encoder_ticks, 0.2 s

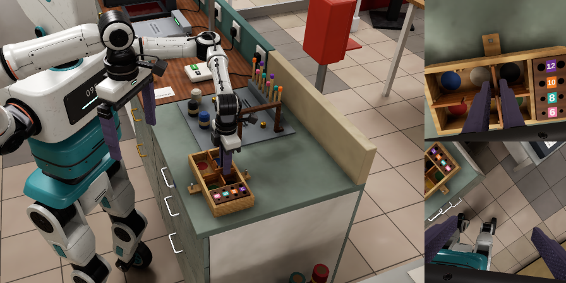R joints 152 25 -123 82 -37 100 -135, 411 -158 422, 0 0 -100, 0 -100 0, 128. L joints 90 37 -97 94 90 -83 -77, 488 177 65, -1 0 -100, 73 -68 0, 16. Torso joints 399. Base. Camera 905 -733 1024, -35 68 -64, 89 45 -1
3779,2332,650,2980,1626,3183,511,128,3068,2475,947,3115,3068,1101,1175,16,399,0,0,2048

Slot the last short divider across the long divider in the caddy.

3779,2332,650,2981,1626,3183,511,128,3098,2482,969,3122,3093,1063,1178,24,399,0,0,2048
